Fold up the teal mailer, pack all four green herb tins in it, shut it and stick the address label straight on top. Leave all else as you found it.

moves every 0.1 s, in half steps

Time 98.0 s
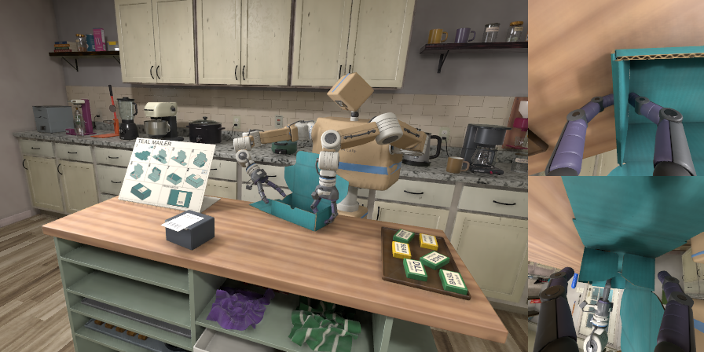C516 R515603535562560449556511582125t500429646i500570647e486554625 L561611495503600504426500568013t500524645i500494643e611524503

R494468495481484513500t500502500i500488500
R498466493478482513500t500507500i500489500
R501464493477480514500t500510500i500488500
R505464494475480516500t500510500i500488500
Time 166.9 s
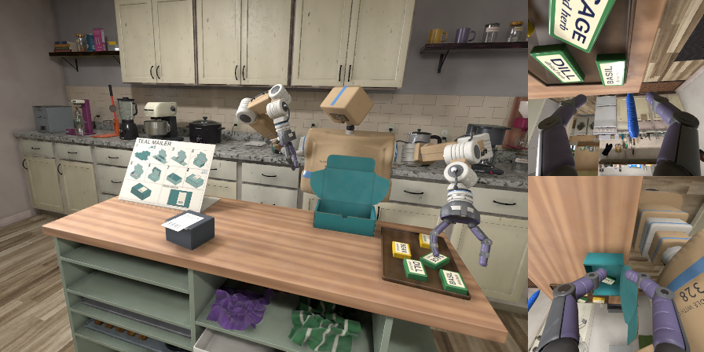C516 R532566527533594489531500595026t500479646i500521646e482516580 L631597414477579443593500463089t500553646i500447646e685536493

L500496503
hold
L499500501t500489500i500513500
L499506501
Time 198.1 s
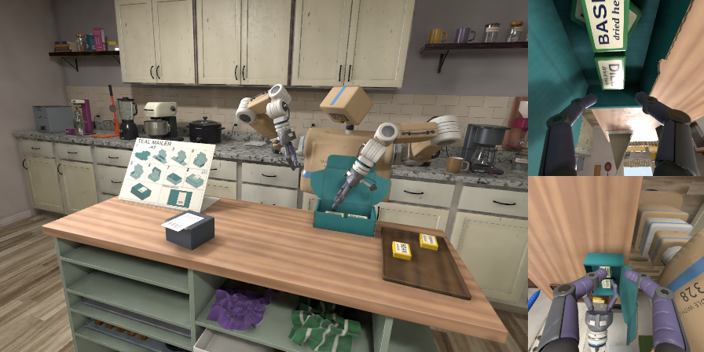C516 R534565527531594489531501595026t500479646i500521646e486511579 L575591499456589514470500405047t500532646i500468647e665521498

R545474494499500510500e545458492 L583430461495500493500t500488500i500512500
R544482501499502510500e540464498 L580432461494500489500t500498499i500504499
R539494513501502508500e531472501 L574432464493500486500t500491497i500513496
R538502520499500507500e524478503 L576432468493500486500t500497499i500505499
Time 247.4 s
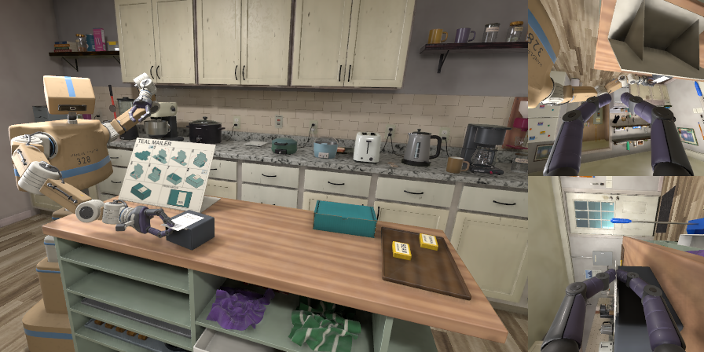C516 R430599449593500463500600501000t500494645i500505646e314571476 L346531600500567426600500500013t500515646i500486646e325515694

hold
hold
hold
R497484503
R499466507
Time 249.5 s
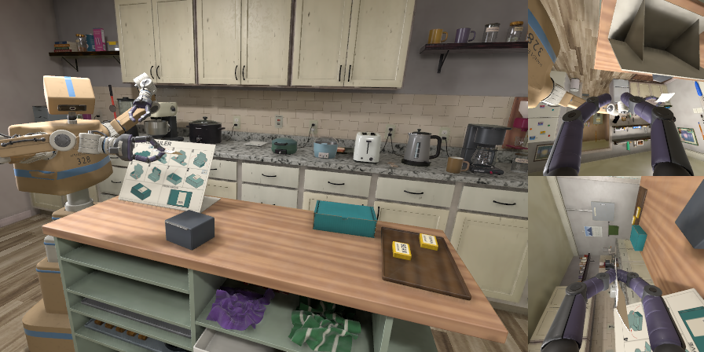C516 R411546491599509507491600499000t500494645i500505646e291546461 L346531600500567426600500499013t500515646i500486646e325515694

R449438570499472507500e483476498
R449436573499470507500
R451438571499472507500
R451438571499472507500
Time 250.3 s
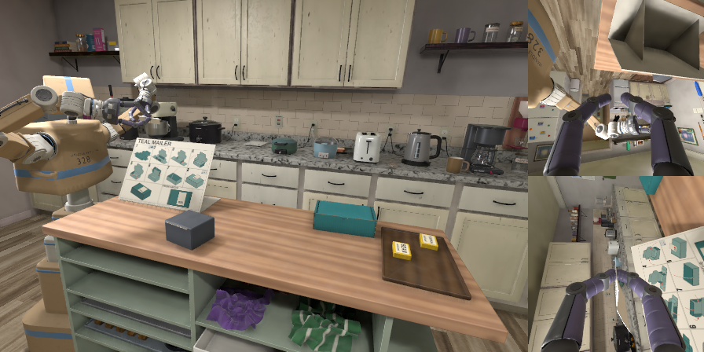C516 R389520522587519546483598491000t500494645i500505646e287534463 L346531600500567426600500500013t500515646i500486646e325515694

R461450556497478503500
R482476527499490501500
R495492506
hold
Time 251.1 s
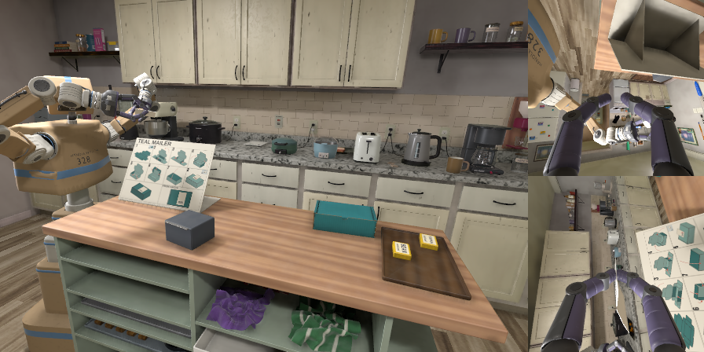C516 R385516527583520552483598490000t500494645i500505646e288530464 L346531600500567426600500500013t500515646i500486646e325515694

R497498503
R497500503
hold
hold
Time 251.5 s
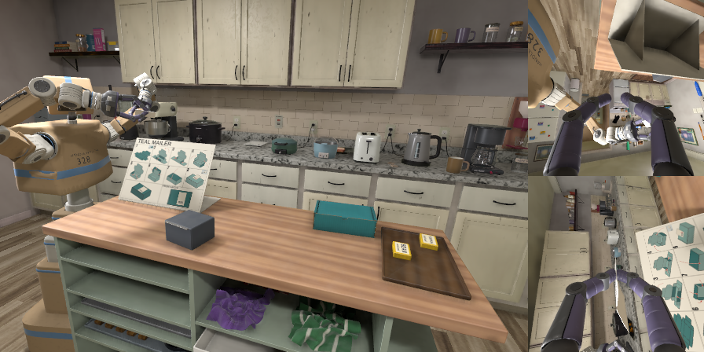C516 R385516527583520552483598490000t500494645i500505646e288530464 L346531600500567426600500500013t500515646i500486646e325515694

hold
B500501498
B501505494
B502510488
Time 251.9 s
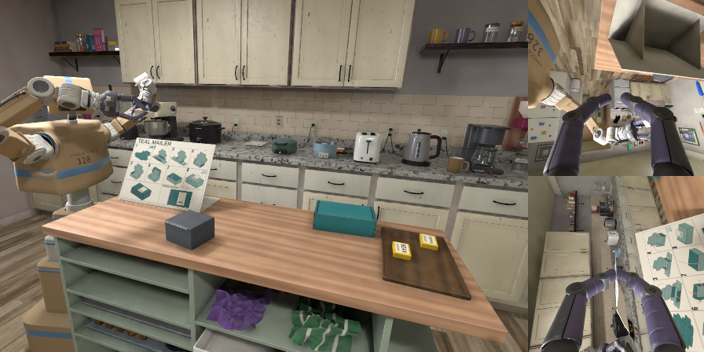C516 R385516527584520551483598490000t500494645i500505646e287530465 L346531600499567426600500498013t500515646i500486646e326515694

B503515481
B504520473
B505525467
B506530461
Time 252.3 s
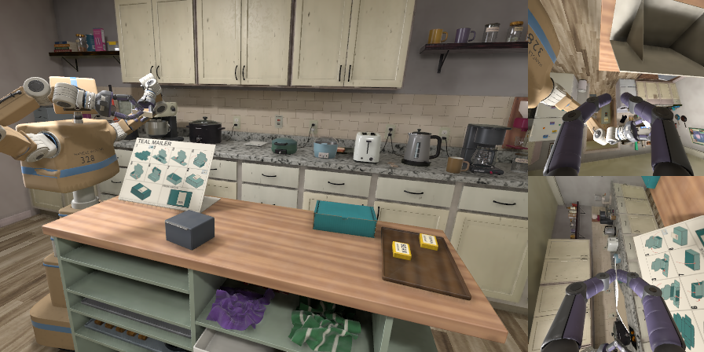C516 R380516526588520543482598491000t500494645i500505646e279530472 L348531602492567426599500490013t500515646i500486646e336516697

B507534455
B508539449
B509542445
B510546440
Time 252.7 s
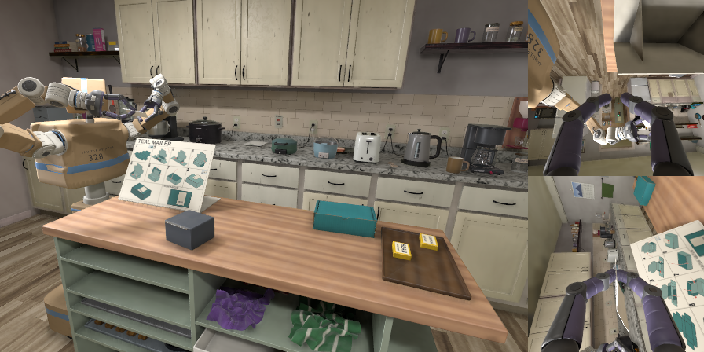C516 R373516525594520529481598494000t500494645i500505646e265530486 L353531605481567428597500474013t500515646i500486646e354515701

B511550434
B512553430
B513556427
B513558424
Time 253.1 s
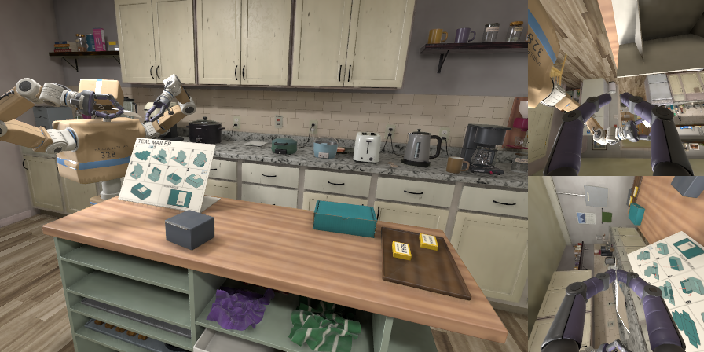C516 R360516526598520505480598499000t500494645i500505646e245530518 L361531608464567435587500451013t500515646i500486646e389515700

B514558423
B515560420
B515563417
B515563418
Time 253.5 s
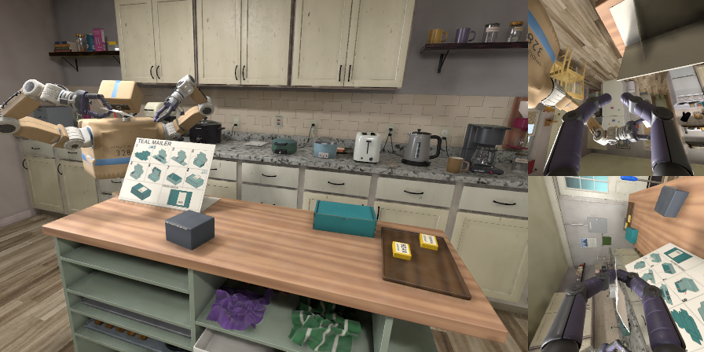C516 R350516528597520484480598504000t500494645i500505646e236530542 L368531609450567445574500433013t500515646i500486646e412515694

B515563417
B515564415
B516564415
B516563417
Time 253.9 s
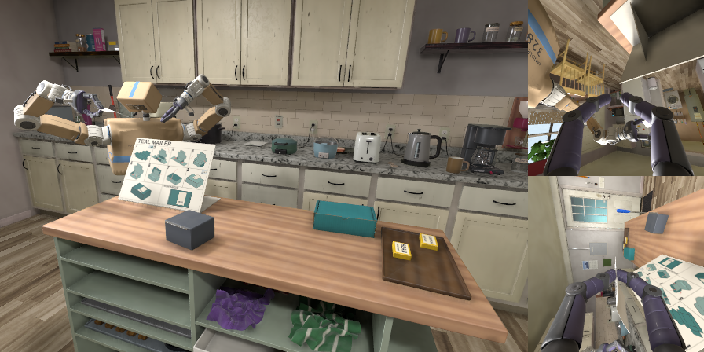C516 R339516535589520460482598508000t500494645i500505646e232530576 L377531608438567459555500417013t500515646i500486646e440515679

B514561420
B514560421
B513556427
B513554429
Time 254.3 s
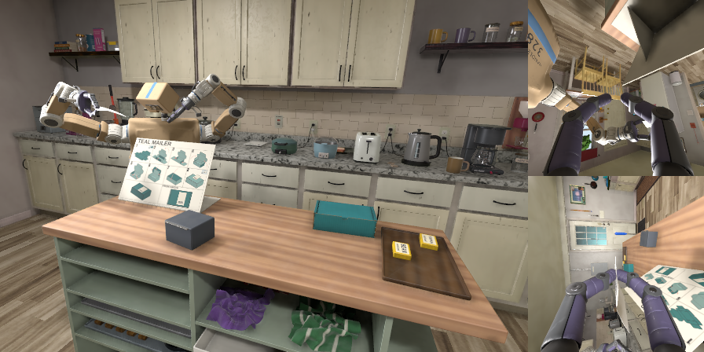C516 R330516544576520438484598513000t500494645i500505646e238530616 L386531605429567476532500405013t500515646i500486646e467515654

B512550433
B511549435
B509545441
B509542446
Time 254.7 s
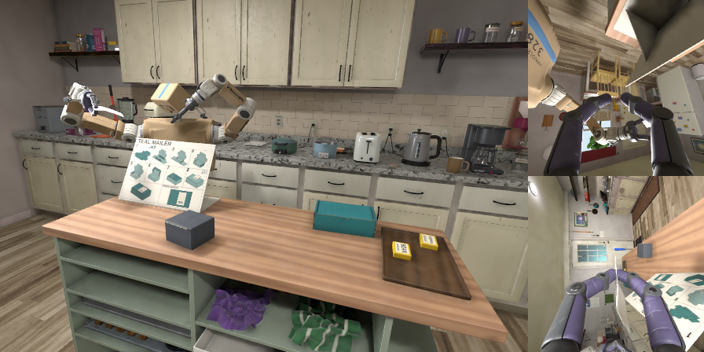C516 R325516551565520426487598515000t500494645i500505646e245530634 L390531602427567488516500401013t500515646i500486646e478515639

B508537452
B507532458
B506528463
B504523470
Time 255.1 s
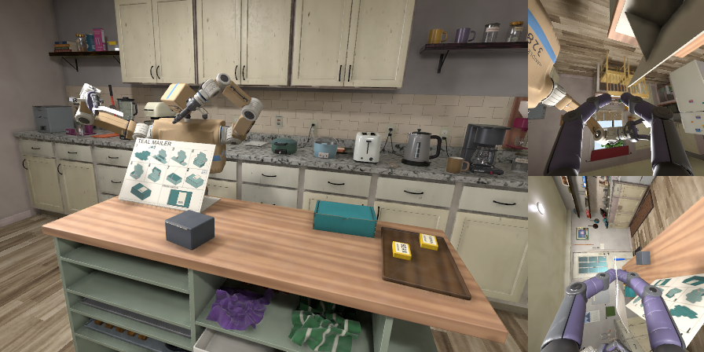C516 R323516556555520419489598517000t500494645i500505646e255530650 L393531599426567498503500400013t500515646i500486646e485515624

B503518477
B502513483
B501507490
hold
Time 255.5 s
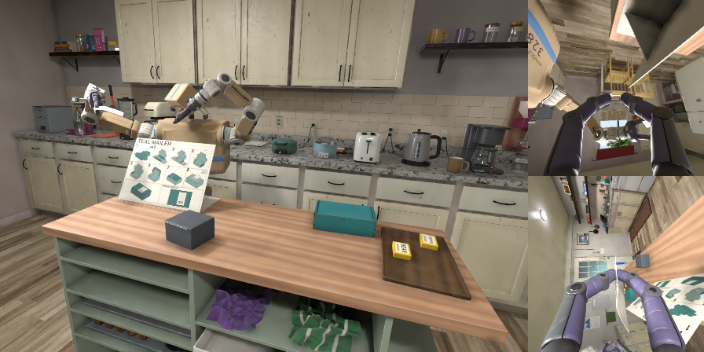C516 R322516559551520416490598517000t500494645i500505646e259530656 L394531598426567501499500400013t500515646i500486646e488515617

hold
hold
hold
hold
hold
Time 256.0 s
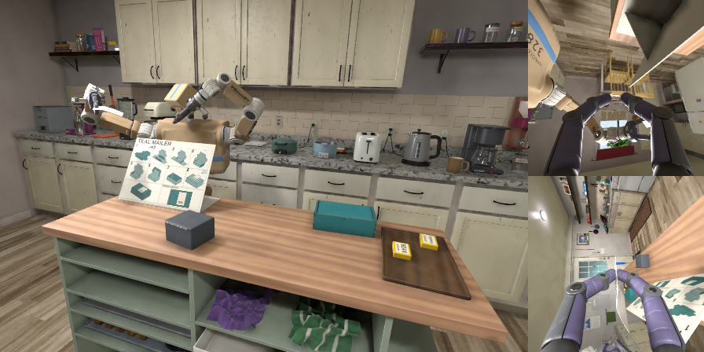C516 R321516559551520417490598517000t500494645i500505646e259530656 L394531598426567501499500400013t500515646i500486646e488515617

B501503500
B502508499
B503513498
B503517497
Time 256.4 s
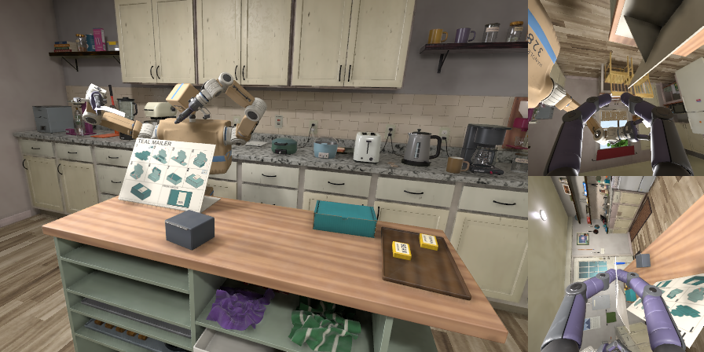C516 R325516558551520416490598517000t500494645i500505646e262530656 L398531597426567501498500400013t500515646i500486646e491516616

B504522497
B506527496
B507531495
B508536495
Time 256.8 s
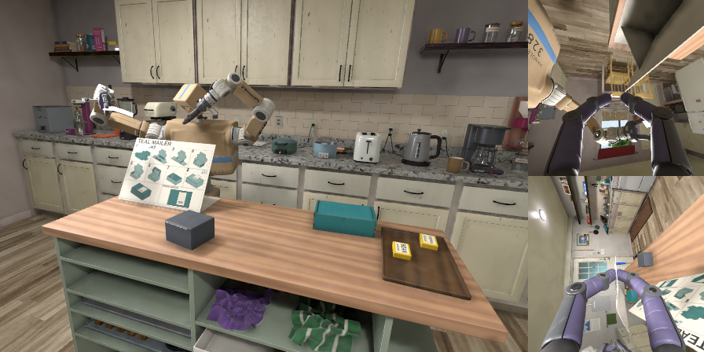C516 R337516555550520416490598518000t500494645i500505646e277530654 L411531593426567502497500400013t500515646i500486646e505516610

B509540495
B510544494
B511548493
B512552492
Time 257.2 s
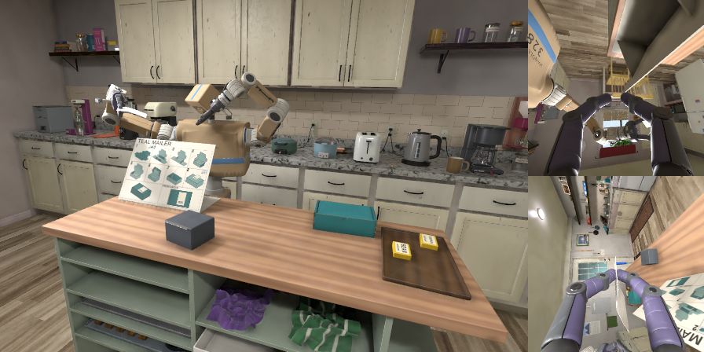C516 R355516550548520415490598518000t500494645i500505646e297530650 L429531586426567504495500400013t500515646i500486646e524515602

B512555492
B513557492
B514560492
B514563491
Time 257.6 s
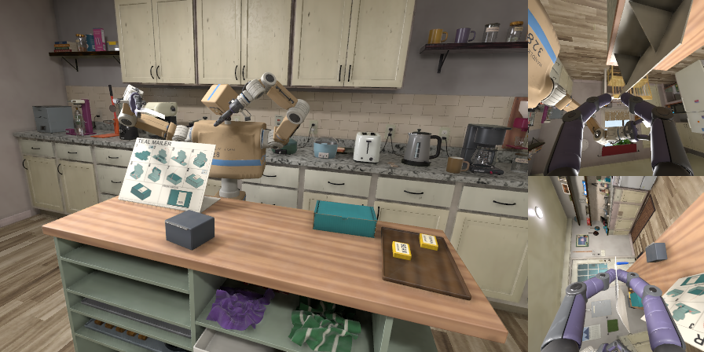C516 R375516544546520414491598518000t500494645i500505646e315530646 L450531579426567505493500400013t500515646i500486646e542515594

B514566491
B515568490
B516570490
B516570490
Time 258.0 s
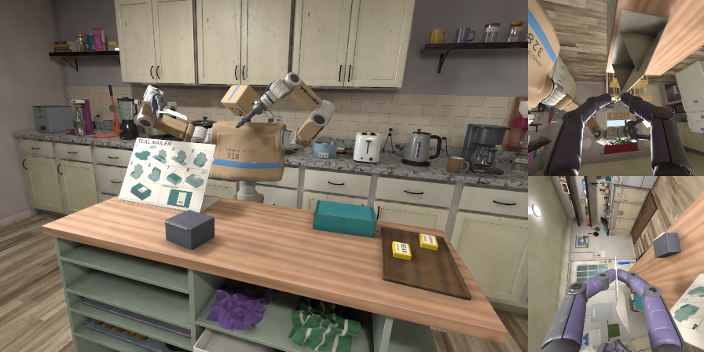C516 R400516536543520412491598518000t500494645i500505646e343530640 L476531569426567508490500401013t500515646i500486646e568515581

B516572490
B516571490
B517574489
B517573489
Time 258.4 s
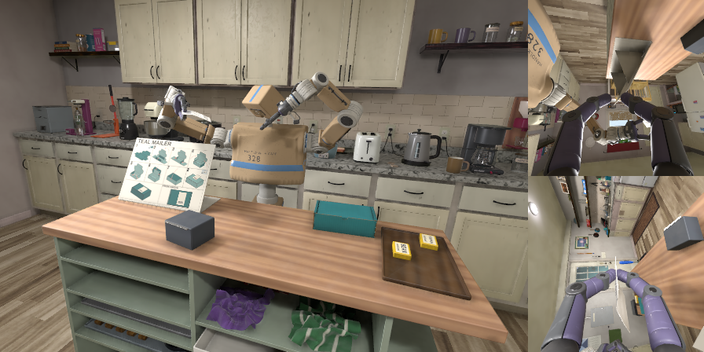C516 R427516527540520411492598519000t500494645i500505646e373530633 L504531557426567510486500401013t500515646i500486646e596515566

B516572490
B516572490
B516571490
B515568491
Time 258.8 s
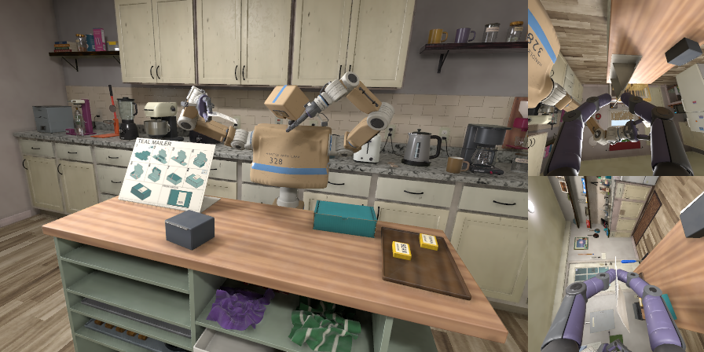C516 R453516517538520410492598519000t500494645i500505646e402530624 L531531544427567512483500401013t500515646i500486646e623515551

B515567491
B515564491
B514563491
B513560491
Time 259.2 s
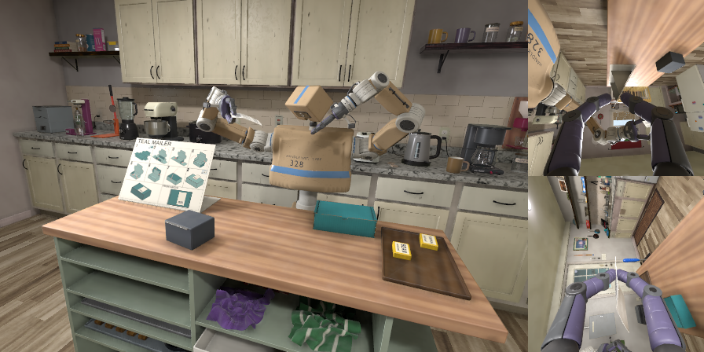C516 R476516507535520409493598519000t500494645i500505646e429530616 L554531532427567514481500402013t500515646i500486646e647515537

B513556492
B512552493
B511549493
B510546493
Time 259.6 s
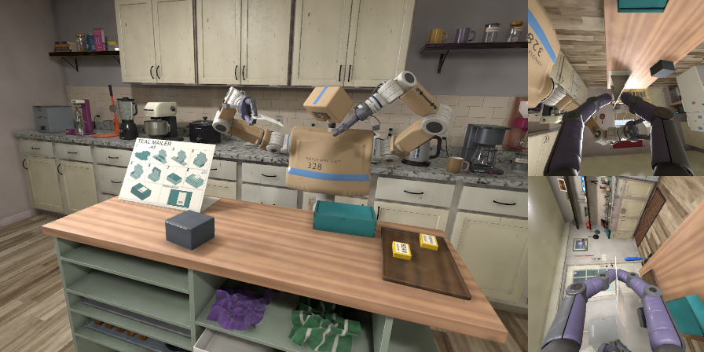C516 R494516499533520408493598519000t500494645i500505646e450530608 L573531522427567516478500402013t500515646i500486646e667515524

B509542494
B508537495
B507533495
B507529496
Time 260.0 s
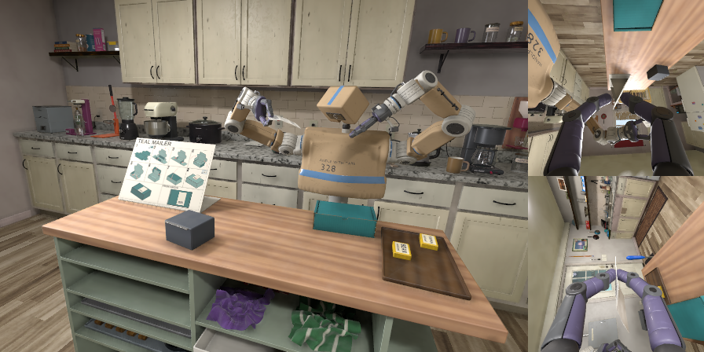C516 R507516493532520407494598519000t500494645i500505646e466530603 L586531515428567517477500403013t500515646i500486646e681515515

B506523497
B504518497
B503514498
B502509499
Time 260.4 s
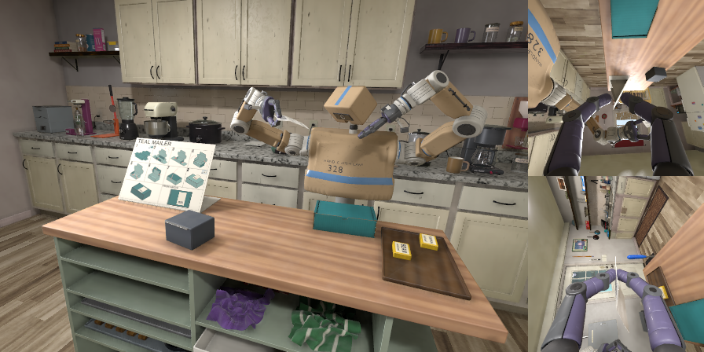C516 R513516490531520407494598519000t500494645i500505646e473530599 L592531512428567518476500403013t500515646i500486646e688515510

B501504499
hold
hold
hold
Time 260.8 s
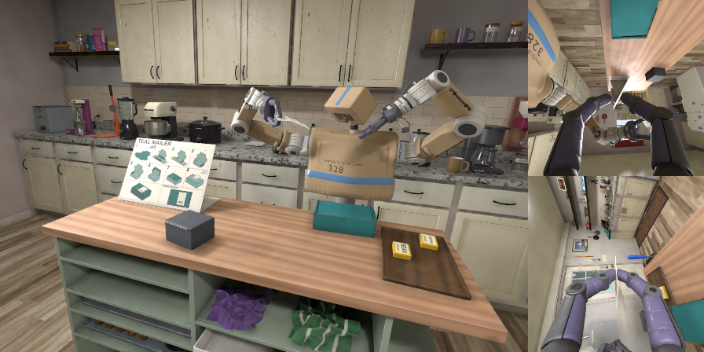C516 R513516490531520407494598519000t500494645i500505646e474530599 L592531511428567518476500403013t500515646i500486646e688515509

hold
R542516497499484501500 L517518493
R583534493497468503500 L527540484
R599542491495464503500 L533548478500502500500
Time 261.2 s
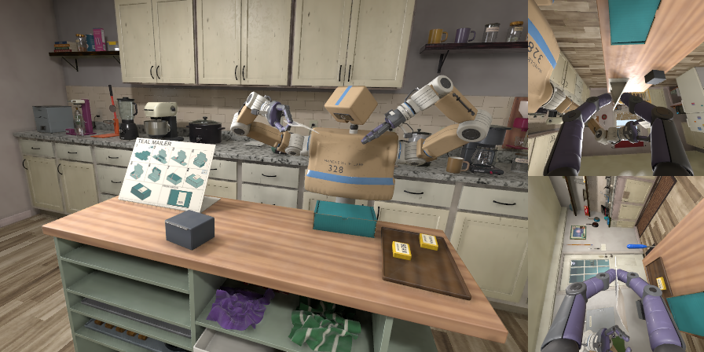C516 R524521489544520412490598517000t500494645i500505646e474532597 L596537509428567518476500403013t500515646i500486646e692519507

R596542491495464503500 L531548480
R596542494495462503500 L530548484
R596542494493462502500 L527548484
R596544494492462501500e511514448 L525552484500502500500
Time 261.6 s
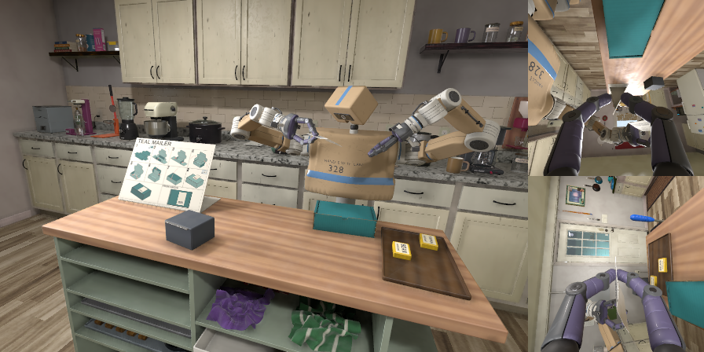C516 R545531487566517427484598509000t500494645i500505646e474536588 L602548504428567518475500403013t500515646i500486646e699527505

R593542491492464501500 L522554487
R592546493492462501500 L518556492
R590554494490462499500 L514556493
R581564499491464498500 L508556497
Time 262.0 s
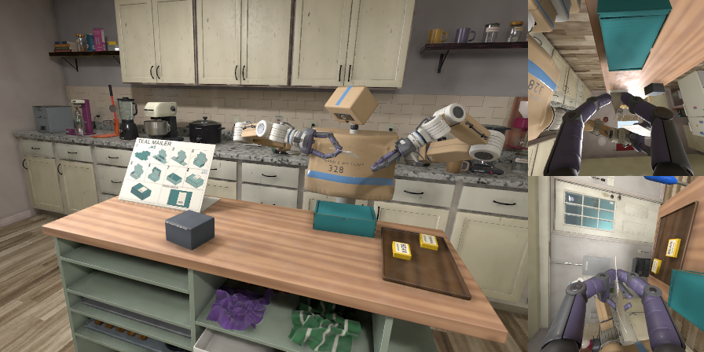C516 R566543486584513447483599498000t500494645i500505646e478540575 L605561502428567519474500403013t500515646i500486646e704536503

R568572504491466498500 L506556500500502500500
R547584510490464496500 L503556503
R528594517490464496500 L503558503
R515598519490466496500 L500558503
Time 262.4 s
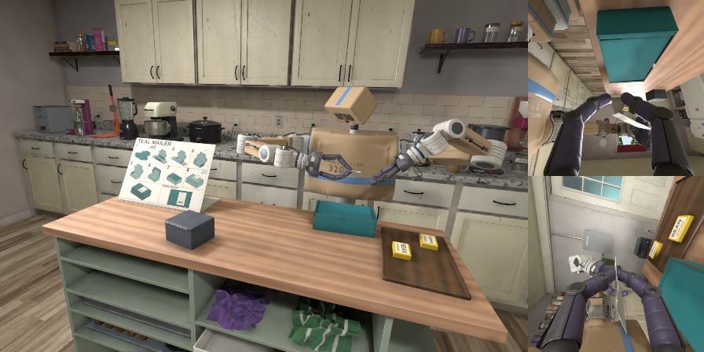C516 R575562488595508471487598487000t500494645i500505646e483552564 L605575502428567520473500404013t500515646i500486646e706544502

R508604518488466495500 L500554503
R502606513490470496500 L500532503500502500500
R500596506494478498500
R500558503497488497500
